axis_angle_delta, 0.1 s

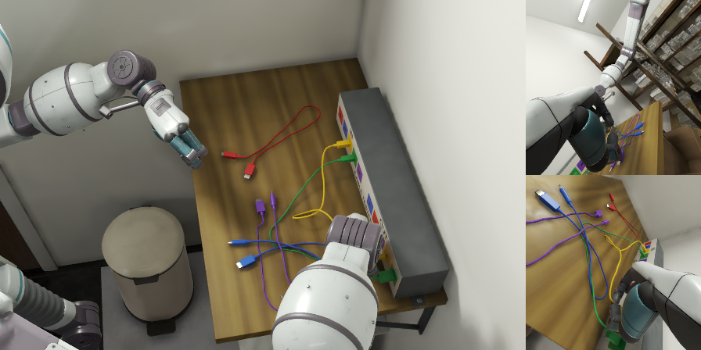R 736 -65 41, 44 -18 -88, 1 98 -19, 0, tips 24 48 132, 28 66 134, 9 54 88. L 420 185 116, 43 -50 -76, -26 73 -63, 6, tips 24 -39 133, 26 -77 135, 9 -55 93. Base. Camera 418 -640 1205, 10 58 -81, 98 -18 -1

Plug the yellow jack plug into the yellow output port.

right position: 0.8 0.0 0.0; rotation: -0.54 -0.79 0.28 0.1; thumb: 0.3 1.8 -1.0; index: 0.3 -1.7 -1.1; middle: 0.0 0.0 -0.4
left position: 0.1 0.0 0.0; gripper: 0.6; thumb: 0.0 0.0 0.0; index: 0.0 0.0 0.1; middle: 0.0 0.0 0.0
base: 0.0 0.0 0.0
